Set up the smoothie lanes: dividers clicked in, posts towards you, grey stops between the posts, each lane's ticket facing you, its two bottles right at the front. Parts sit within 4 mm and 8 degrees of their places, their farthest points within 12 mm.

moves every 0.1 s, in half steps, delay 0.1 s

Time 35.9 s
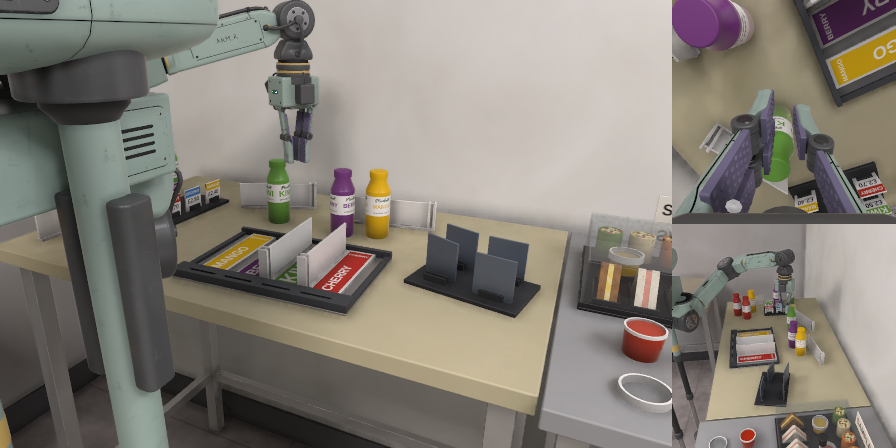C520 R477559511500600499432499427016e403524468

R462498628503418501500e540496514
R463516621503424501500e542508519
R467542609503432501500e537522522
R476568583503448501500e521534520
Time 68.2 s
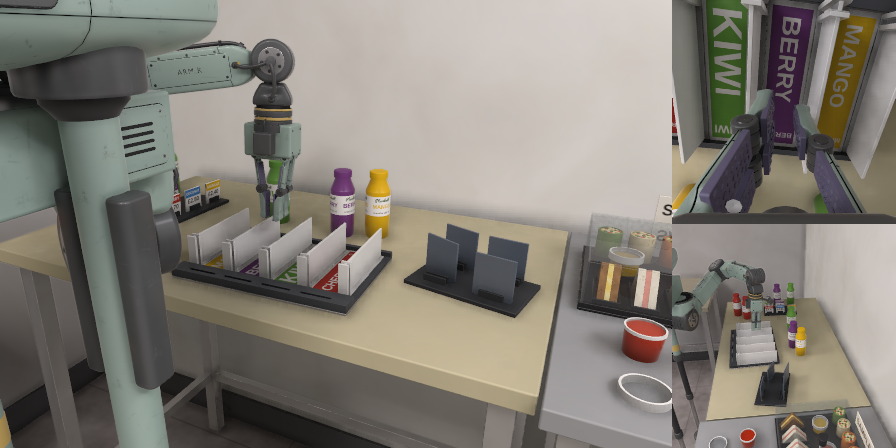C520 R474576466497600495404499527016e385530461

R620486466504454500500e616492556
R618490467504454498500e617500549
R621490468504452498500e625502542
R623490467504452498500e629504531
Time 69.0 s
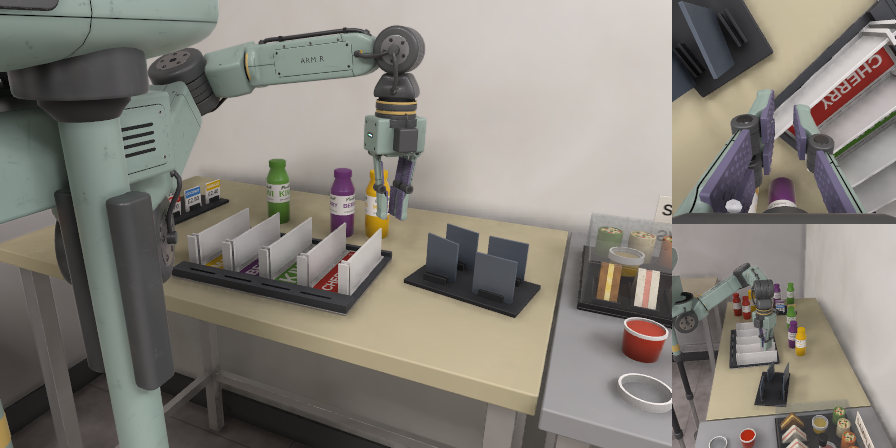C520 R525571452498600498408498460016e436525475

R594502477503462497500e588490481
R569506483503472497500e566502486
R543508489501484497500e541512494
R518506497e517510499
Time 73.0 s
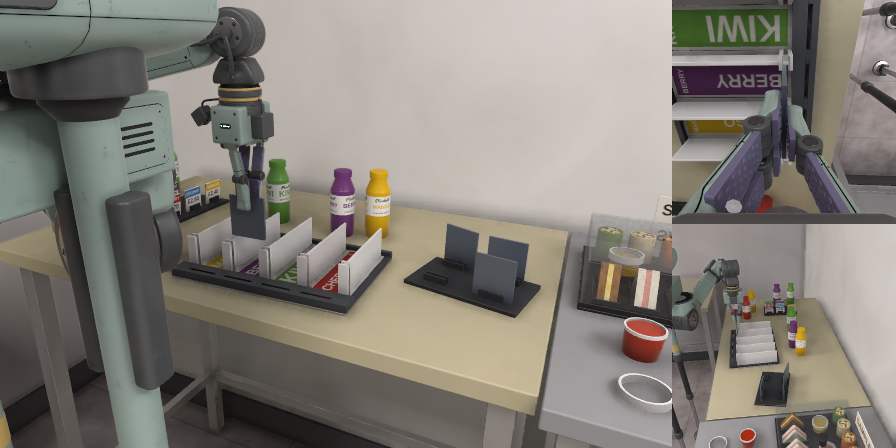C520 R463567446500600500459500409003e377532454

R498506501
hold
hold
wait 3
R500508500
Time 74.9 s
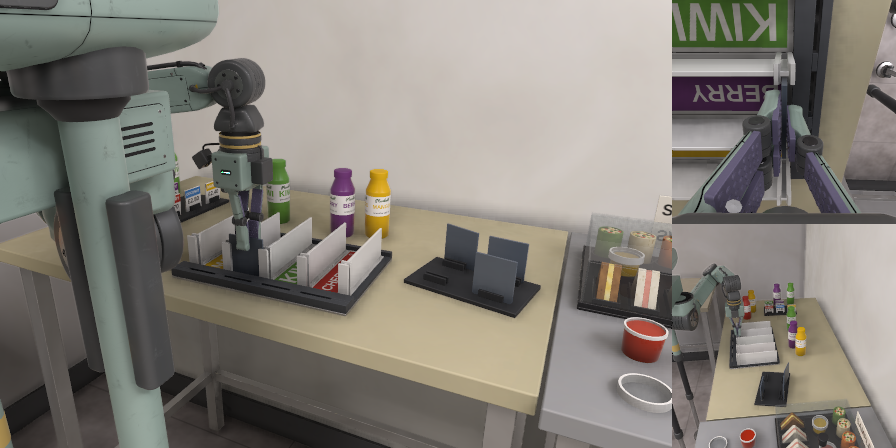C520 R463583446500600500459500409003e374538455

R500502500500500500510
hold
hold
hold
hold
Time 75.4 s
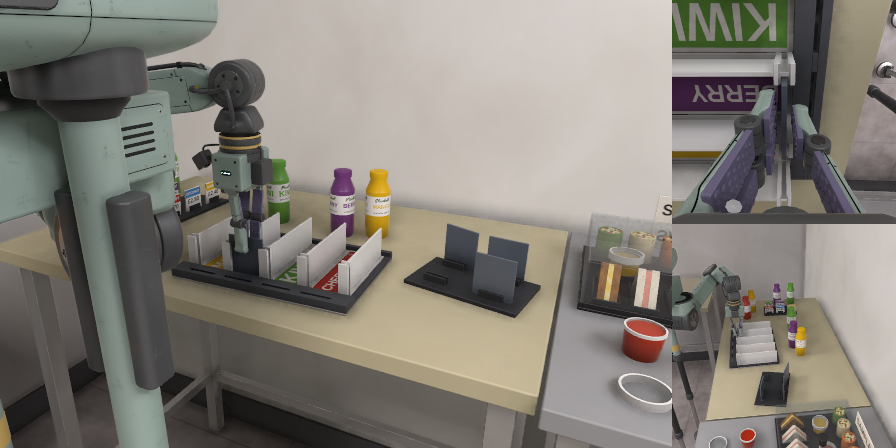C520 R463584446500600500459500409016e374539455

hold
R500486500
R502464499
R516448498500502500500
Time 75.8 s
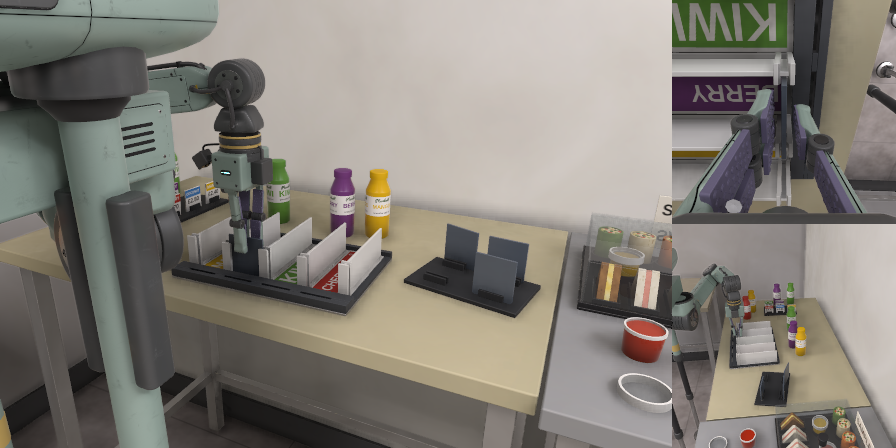C520 R463583446500600500459500409016e374538455

R540446492500504500500e546450518
R574454485500506500500e578434533
R608466478500508500500e613434549
R628478476500508500500e645462568
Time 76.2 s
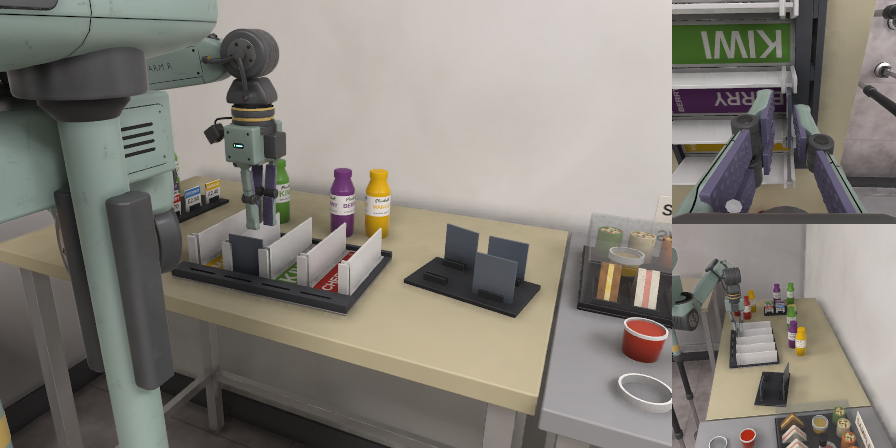C520 R473571444500600500456500410016e390525462

R636488474500510500500e661490570
R636494473499510498500e664504558
R638500472499510498500e655498536
R636502473501510497500e657514524
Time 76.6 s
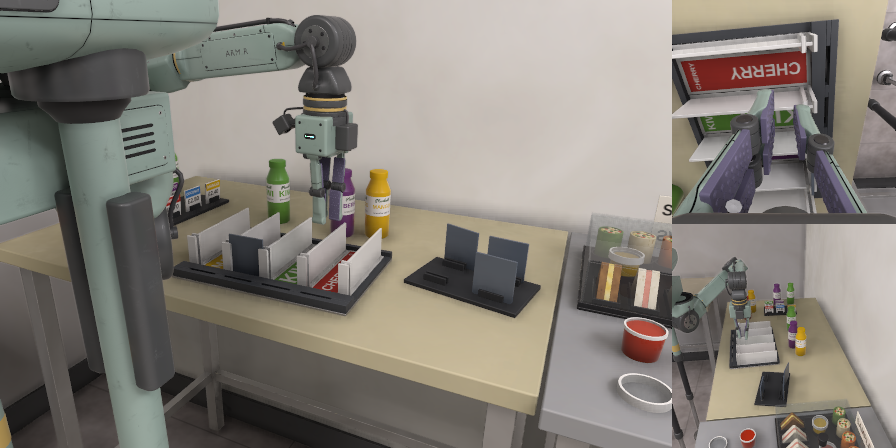C520 R502569439499600500450499413016e424523473

R636504473501510497500e651516510
R636506474499510498500e642508494
R638504474501510497500e634498478
R634506473501510497500e625500468
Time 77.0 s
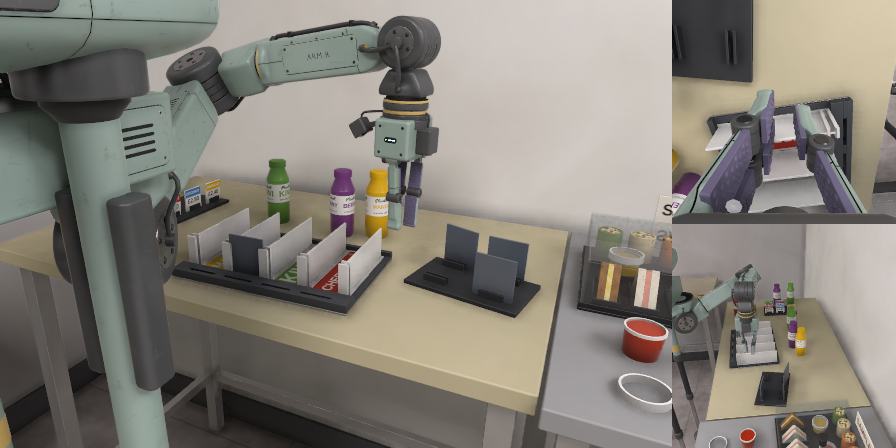C520 R526569434499600500445499417016e448525474

R626510476501510497500e614506462
R607512482501508497500e593510464
R581514486e568512472
R551514492501504497500e541510483
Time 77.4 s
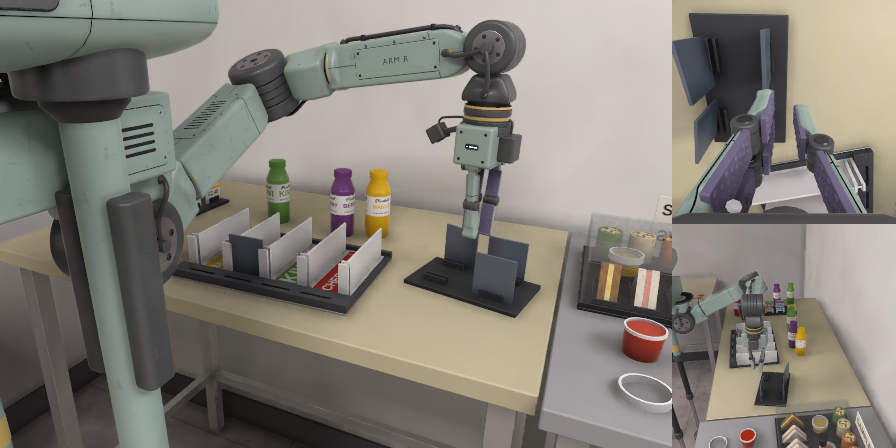C520 R555571428499600500439499421016e476526464

R521510498
R503504501499500498500
R499500503
hold
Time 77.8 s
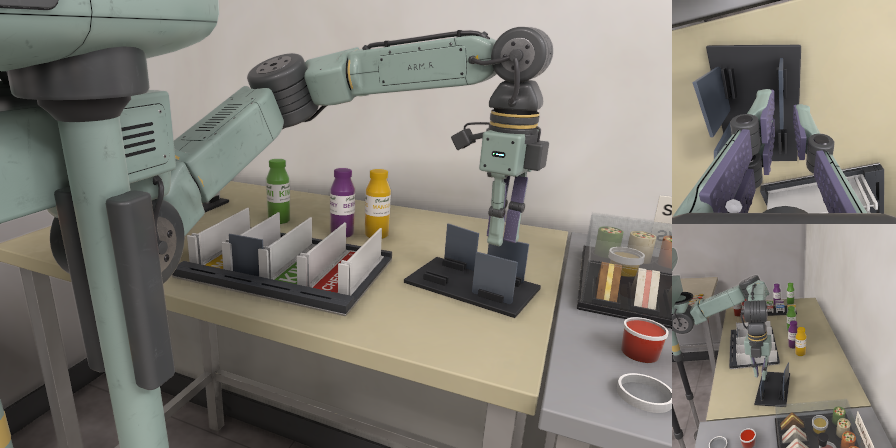C520 R559572427500600500438500422016e478527464

hold
hold
R501524502
R503548503
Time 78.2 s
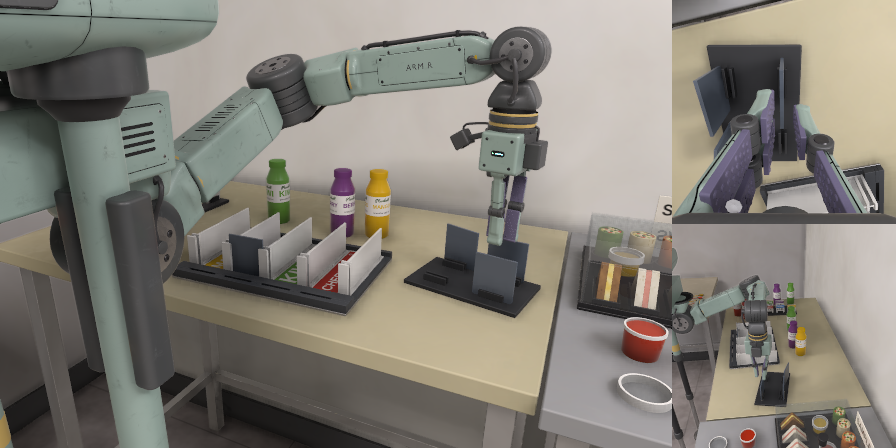C520 R559574427500600500438500422016e478528464

R503558503
R501550502500500500484e499520509
R500532500e498510505
hold
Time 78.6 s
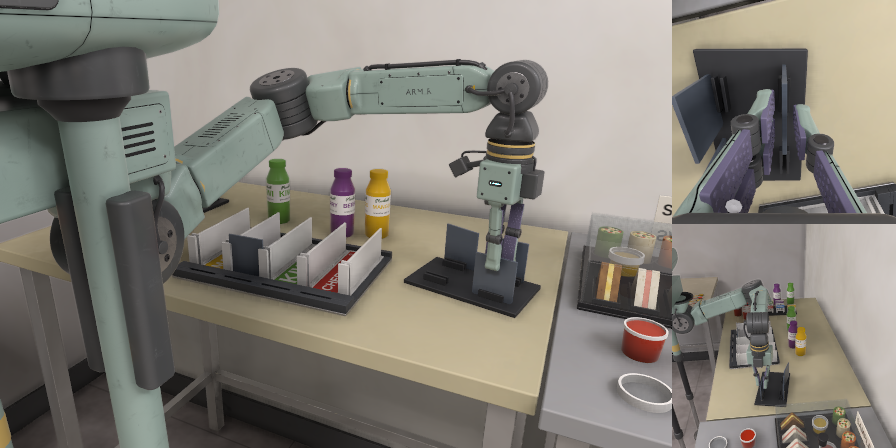C520 R559583428500600500438500422014e478532466

R500500500
hold
hold
hold
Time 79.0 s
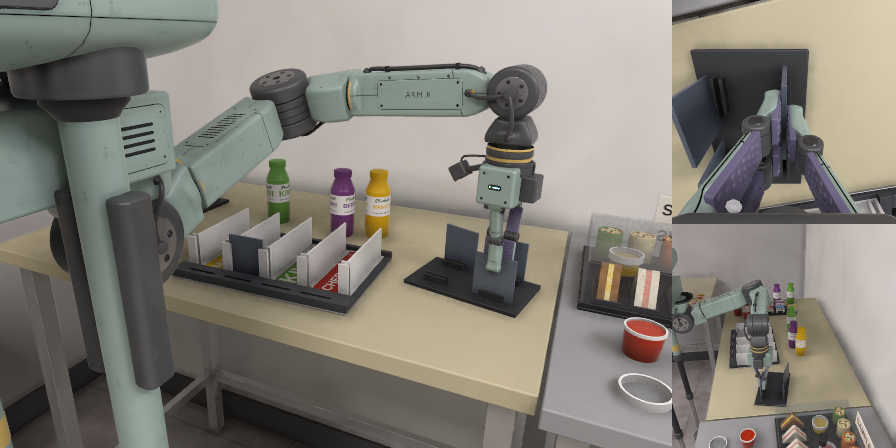C520 R559584428500600500438500422003e478532466

hold
R500496500
R498482501
R494464500
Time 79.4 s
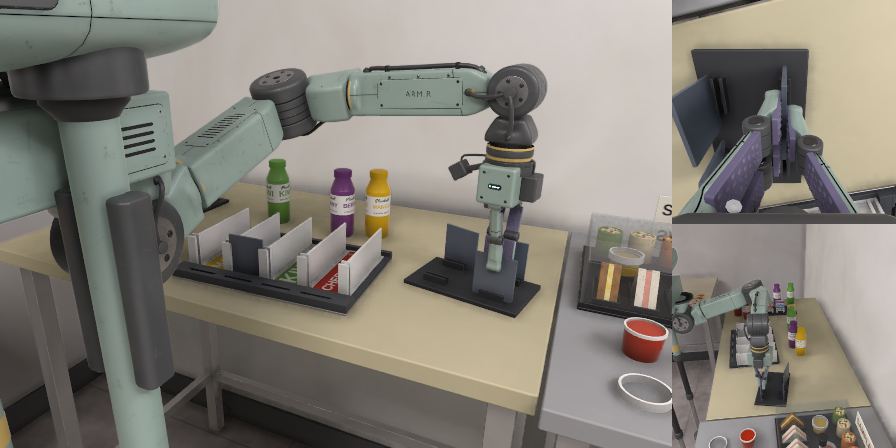C520 R559583428500600500438500422003e478532466

R470456501500496500500
R445456503500494500500e453468511
R416458506500492500500
R397458507501488502500
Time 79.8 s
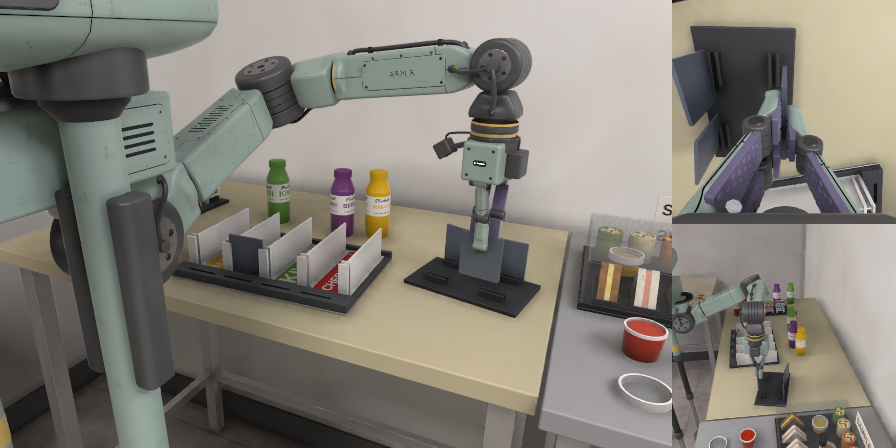C520 R549573428501600500441501419003e468526468

R385464508499486503500e400480526
R380466508499486503500e392482521
R378470509499488503500e389486515
R376472509499488503500e388494511
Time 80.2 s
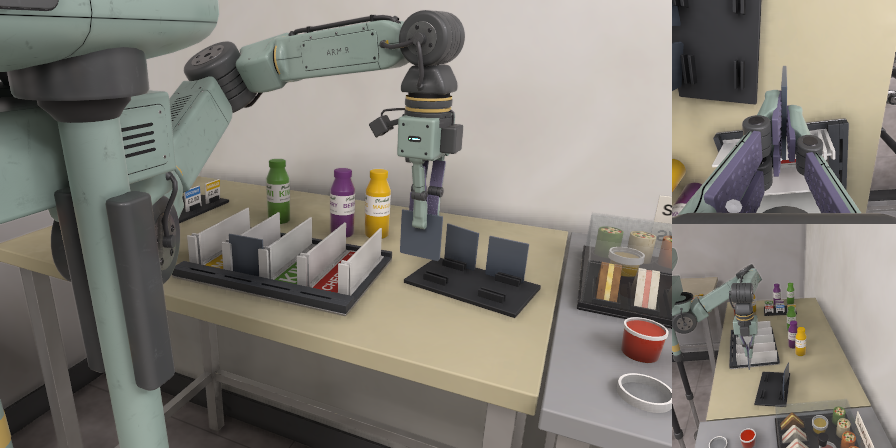C520 R524566430501600500449501414003e446522473

R378478509499486503500e386502508
R382488507499486503500e389510502
R401504506499488503500
R422516506499492503500
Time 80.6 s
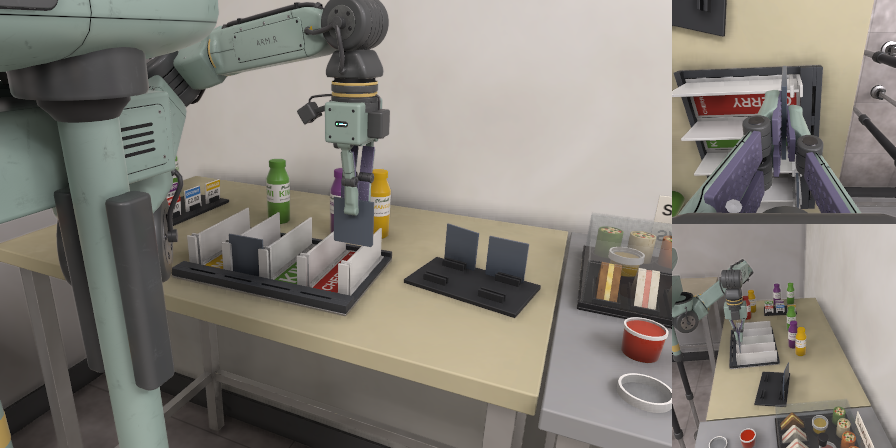C520 R500563432501600500457501410003e423524474

R456526503499496503500
R481528501
R496518500
hold
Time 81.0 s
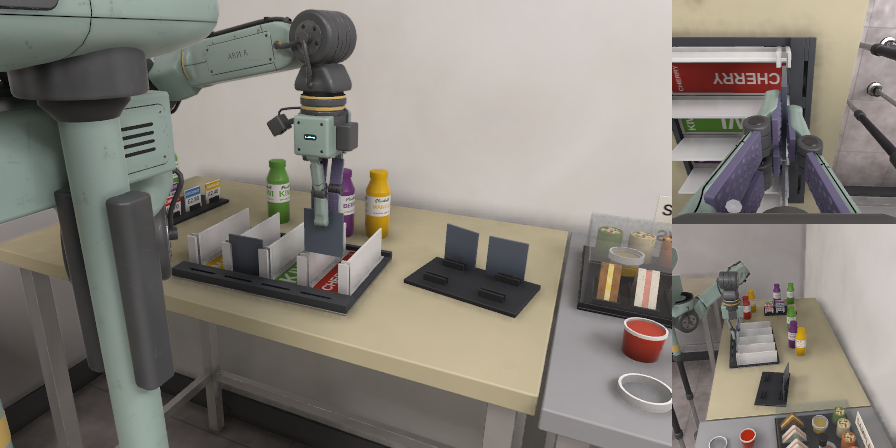C520 R494568432500600500459500409003e417528474

hold
R500500500
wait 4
R500508500
R501516502
R503520501501500502500
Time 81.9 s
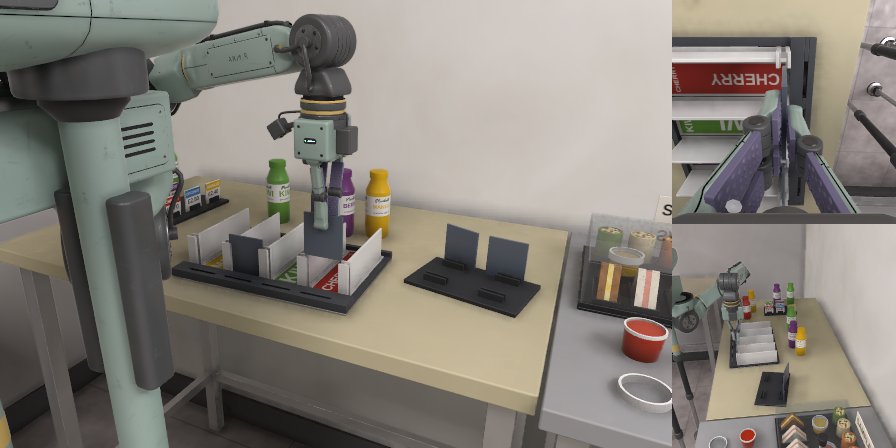C520 R494569432500600500459500409003e417528474

R502522499
R500532500e496506502
R500544500
R500546500
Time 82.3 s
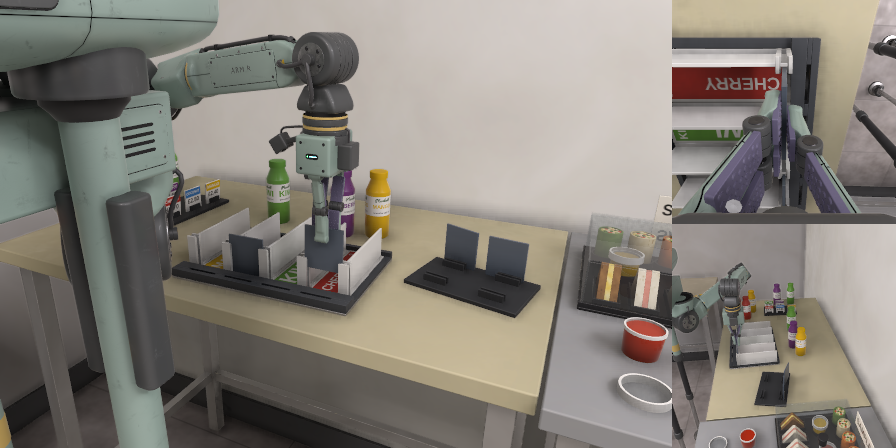C520 R495575432499600500459500409003e418530475

R500542500
R500528500
R500518500
hold
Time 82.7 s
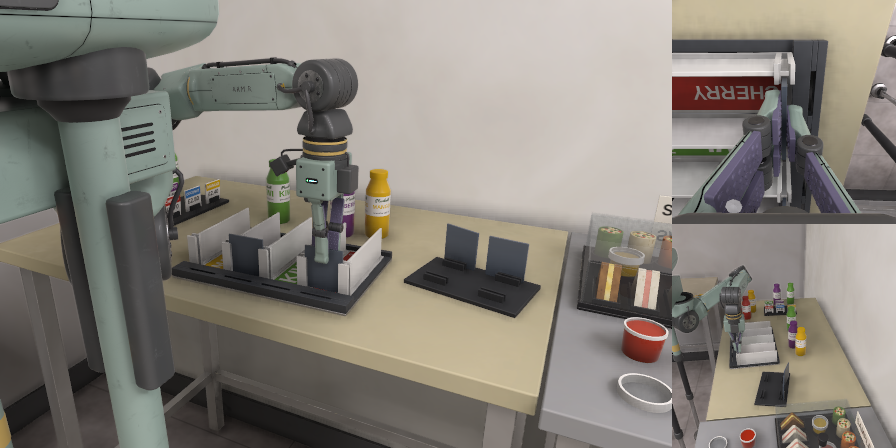C520 R495583432499600500459500409003e417533476

hold
hold
R500502500500500500510
hold
hold
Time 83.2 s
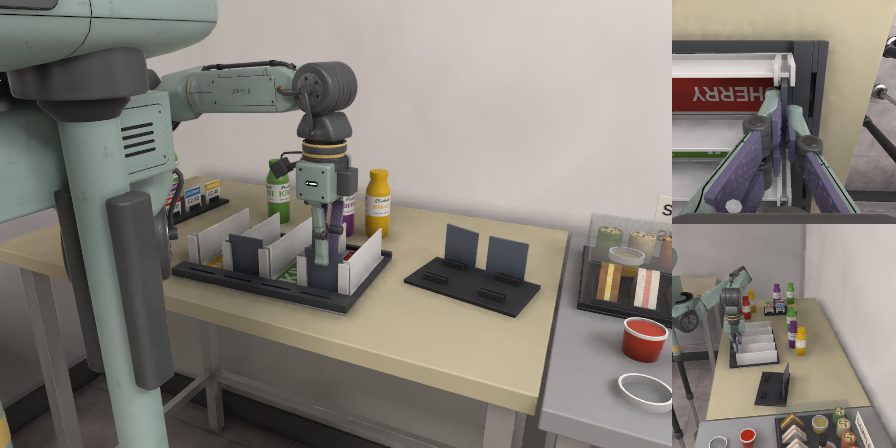C520 R495583432499600500459500409004e417534476

hold
hold
hold
R500488500
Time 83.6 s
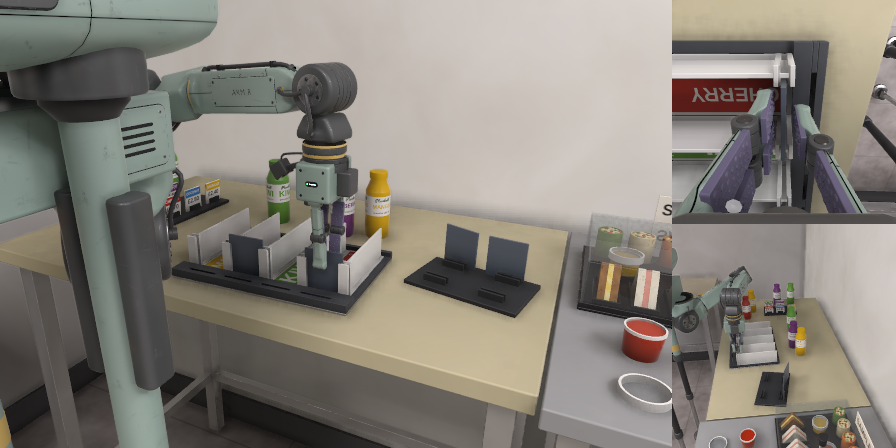C520 R495584432499600500459500409016e417534477

R500466500
R512456502e510474492
R530458505500502500500
R558468511500504500500
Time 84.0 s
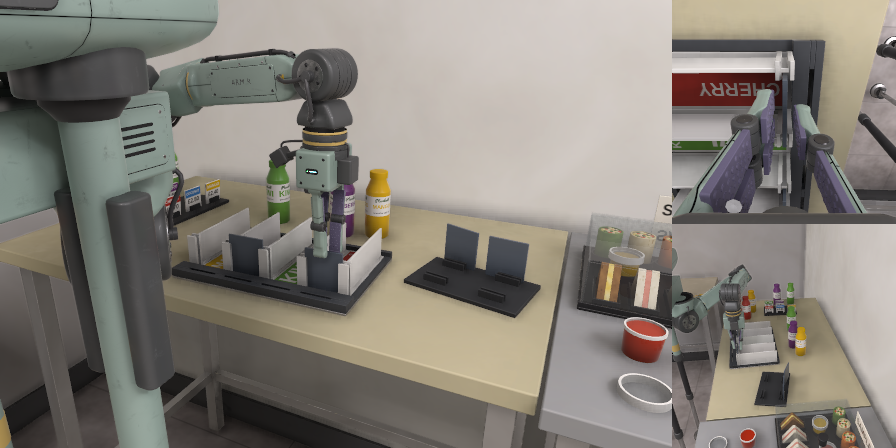C520 R496577432499600500459500409016e420530475

R589478518500506500500
R614486520500508500500
R625492520500510500500e609488497
R628494521501510497500e608490488
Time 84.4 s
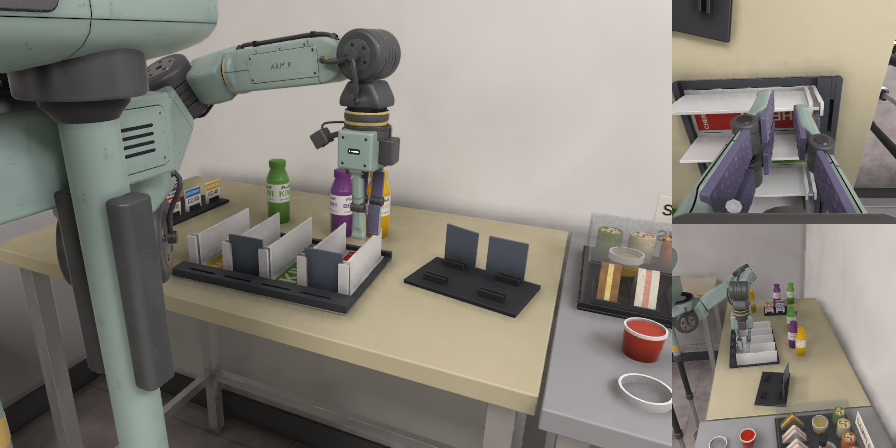C520 R513573435499600500455499411016e434528476

R628494523501510497500e608496484
R628496523501508497500e606504478
R629496525501508497500e607506471
R626498524501510497500e605510466
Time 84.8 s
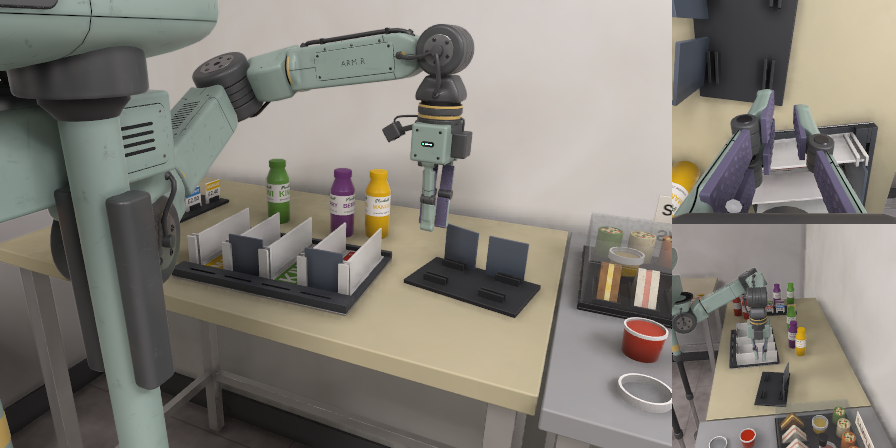C520 R539571440499600499449499414016e457527473

R619500521501510497500e599514462
R603504519e585512461
R575508515501504497500e559510469
R545508510503504497500
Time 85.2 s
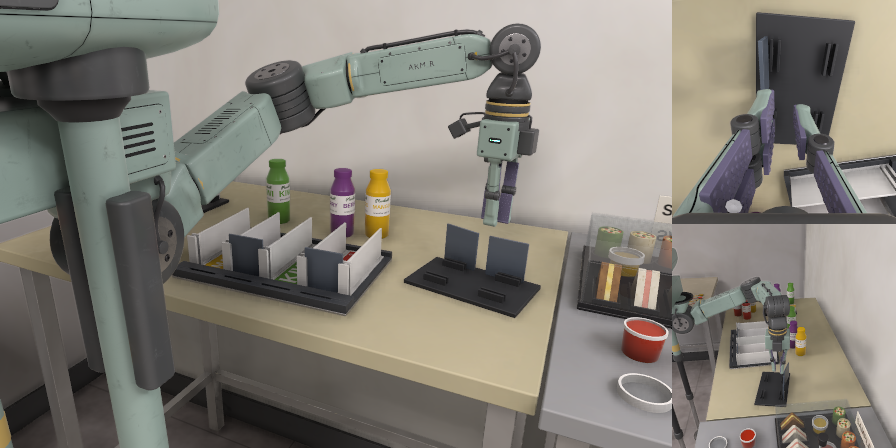C520 R564571444499600499444498417016e479529464

R521506504
hold
hold
hold
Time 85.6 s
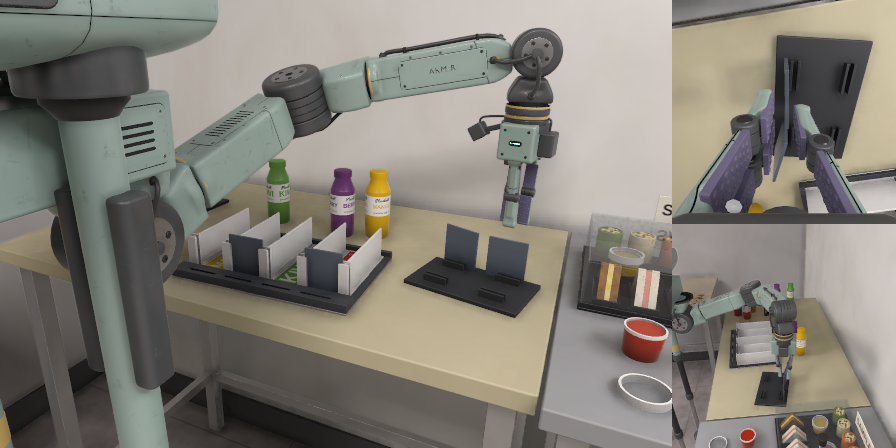C520 R570572445500600500443500418016e484530462

R499524498
R497548497499498498500
R497558499
R500550500498498501484e497522510
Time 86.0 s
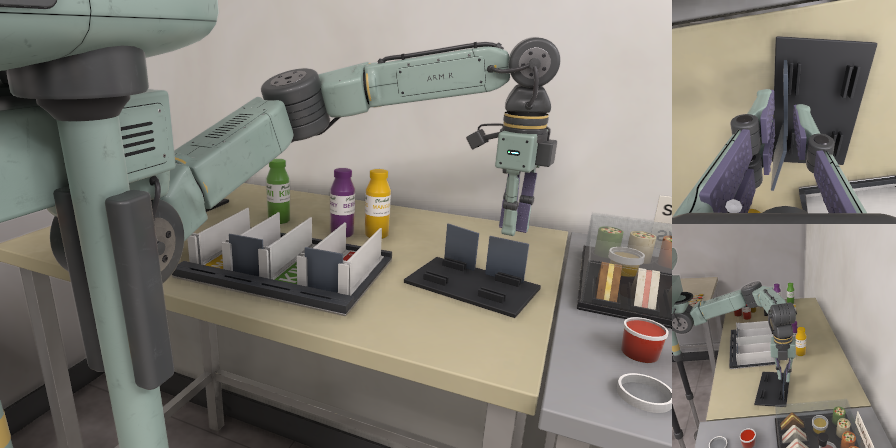C520 R570578445501600500443500418016e482534464

R500530500e499508503
R499512498500500500500e498500501
Re498500501
R500498500
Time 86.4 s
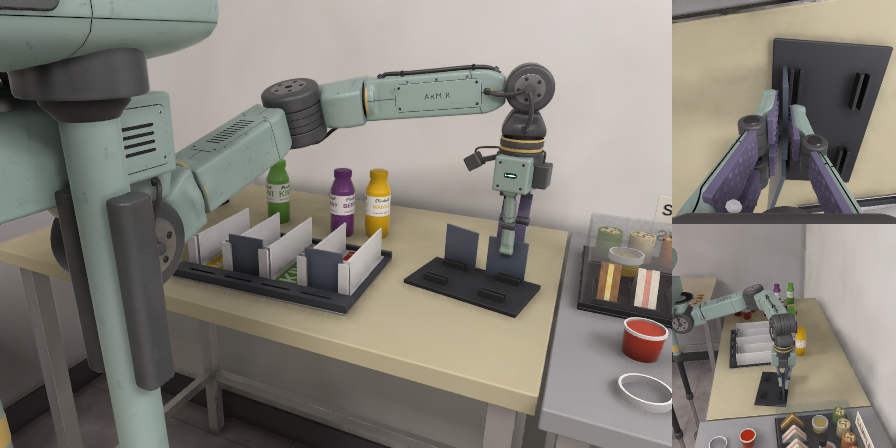C520 R570584445500600500444500417004e482535465

hold
hold
hold
R500496500
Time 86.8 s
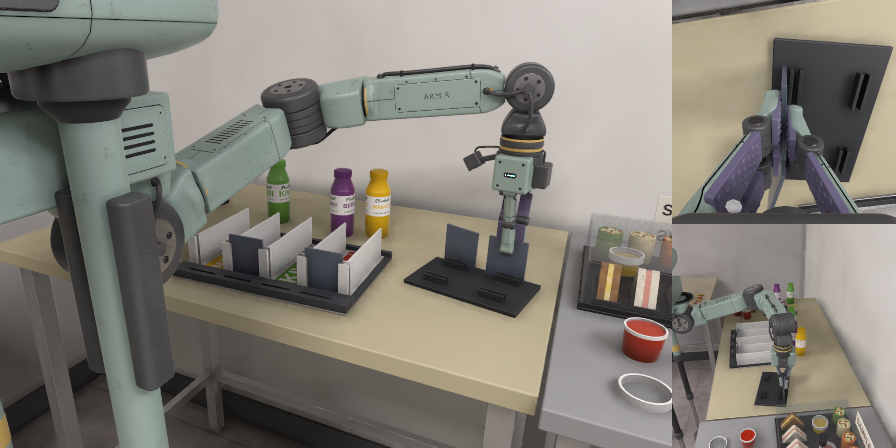C520 R570584445500600500444500417003e482535465

R498480501
R492460497
R473446487500498500500
R448440478500496500500e461462510
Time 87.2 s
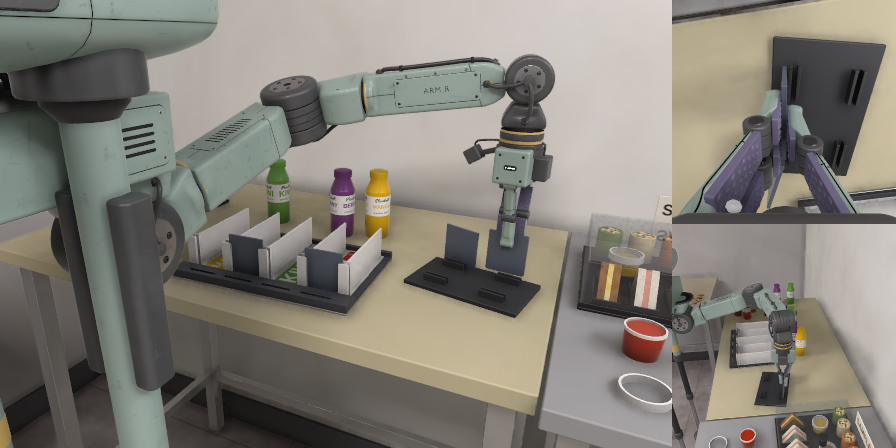C520 R569580445500600500444500417003e482534464

R418444469500496500500e438460519
R399452464498494501500e421464524
R384460465499494503500e413470525
R379464469499494503500e408474523
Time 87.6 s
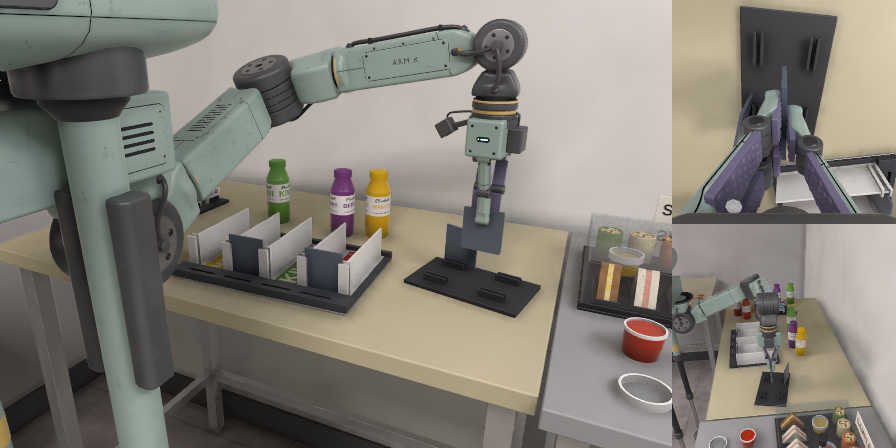C520 R554568439501600500446501416003e470526468

R375470475499492503500e402482520
R373474481499492503500e397488516
R371478490497492503500e393494513
R374480498497494503500e392502510
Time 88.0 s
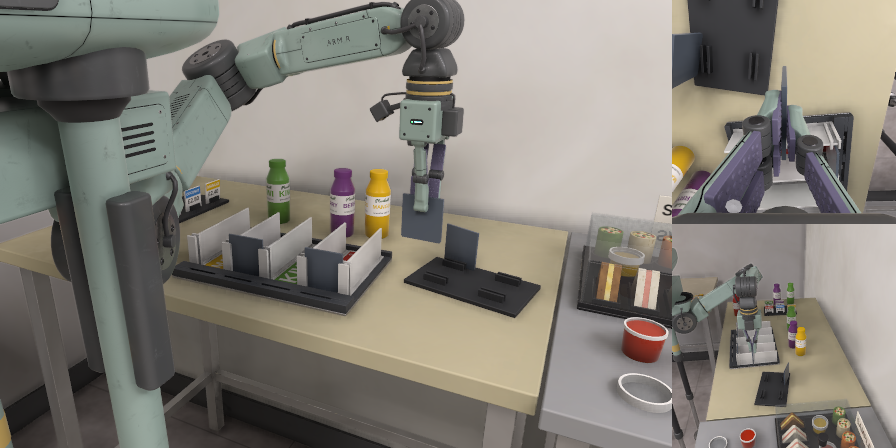C520 R525561433502600501451502413003e443522473

R370484505499494503500e384510506
R372490509499494503500e382522503
R373500517499492503500e383534498
R382510524499492503500e382542492
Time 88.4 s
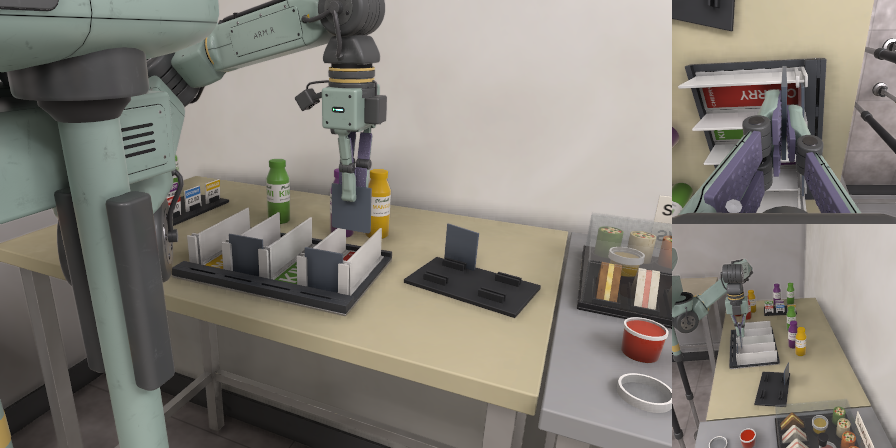C520 R498558434501600500456501410003e418526473

R402528525499494503500e387528477
R428542519e407522473
R459544510499498503500e444520484
R486534503
